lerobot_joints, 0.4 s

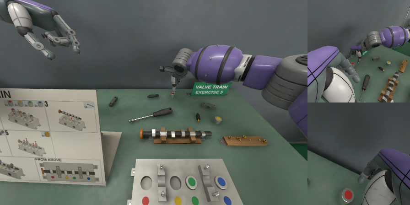R joints 124 26 -100 74 61 -64 67, 690 -118 72, 0 0 -100, 99 -17 0, 33, tips 15 14 124, 15 80 125, 6 44 74, -10 40 66. L joints 106 52 -26 86 115 -103 19, 461 224 341, -41 -49 -77, -77 64 0, 25, tips 15 -19 125, 15 -75 125, 6 -43 74, -10 -40 66. Torso joints 371. Base. Head 0 42. Camera 187 0 416, 74 0 -67, 0 -100 0
{"right_j1.pos": 123.8, "right_j2.pos": 26.0, "right_j3.pos": -100.4, "right_j4.pos": 73.7, "right_j5.pos": 61.5, "right_j6.pos": -64.4, "right_j7.pos": 66.9, "right_grip.pos": 35, "right_thumb_x.pos": 14.7, "right_thumb_y.pos": 13.6, "right_thumb_z.pos": 124.4, "right_index_x.pos": 15.2, "right_index_y.pos": 80.0, "right_index_z.pos": 125.4, "right_middle_x.pos": 6.3, "right_middle_y.pos": 43.6, "right_middle_z.pos": 74.0, "right_ring_x.pos": -10.1, "right_ring_y.pos": 40.4, "right_ring_z.pos": 66.1, "left_j1.pos": 105.7, "left_j2.pos": 52.1, "left_j3.pos": -25.5, "left_j4.pos": 86.1, "left_j5.pos": 115.2, "left_j6.pos": -103.4, "left_j7.pos": 19.1, "left_grip.pos": 26, "left_thumb_x.pos": 14.9, "left_thumb_y.pos": -19.0, "left_thumb_z.pos": 124.9, "left_index_x.pos": 14.7, "left_index_y.pos": -74.7, "left_index_z.pos": 125.5, "left_middle_x.pos": 6.4, "left_middle_y.pos": -43.3, "left_middle_z.pos": 74.4, "left_ring_x.pos": -9.9, "left_ring_y.pos": -40.2, "left_ring_z.pos": 65.8, "t1.pos": 371.2, "forward.pos": 0.0, "left.pos": 0.0, "turn_left.pos": 0.0, "pan.pos": -0.1, "tilt.pos": 42.3}

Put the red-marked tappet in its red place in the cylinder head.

{"right_j1.pos": 120.6, "right_j2.pos": 24.4, "right_j3.pos": -100.6, "right_j4.pos": 69.5, "right_j5.pos": 59.9, "right_j6.pos": -61.4, "right_j7.pos": 66.1, "right_grip.pos": 35, "right_thumb_x.pos": 14.8, "right_thumb_y.pos": 13.4, "right_thumb_z.pos": 124.4, "right_index_x.pos": 15.2, "right_index_y.pos": 80.2, "right_index_z.pos": 125.5, "right_middle_x.pos": 6.3, "right_middle_y.pos": 44.1, "right_middle_z.pos": 73.5, "right_ring_x.pos": -10.1, "right_ring_y.pos": 40.6, "right_ring_z.pos": 66.4, "left_j1.pos": 105.7, "left_j2.pos": 52.1, "left_j3.pos": -25.5, "left_j4.pos": 86.1, "left_j5.pos": 115.2, "left_j6.pos": -103.4, "left_j7.pos": 19.1, "left_grip.pos": 26, "left_thumb_x.pos": 15.0, "left_thumb_y.pos": -19.0, "left_thumb_z.pos": 124.9, "left_index_x.pos": 14.6, "left_index_y.pos": -74.5, "left_index_z.pos": 125.4, "left_middle_x.pos": 6.3, "left_middle_y.pos": -43.4, "left_middle_z.pos": 74.6, "left_ring_x.pos": -9.9, "left_ring_y.pos": -40.2, "left_ring_z.pos": 65.8, "t1.pos": 371.1, "forward.pos": 0.0, "left.pos": 0.0, "turn_left.pos": 0.0, "pan.pos": -0.1, "tilt.pos": 42.3}
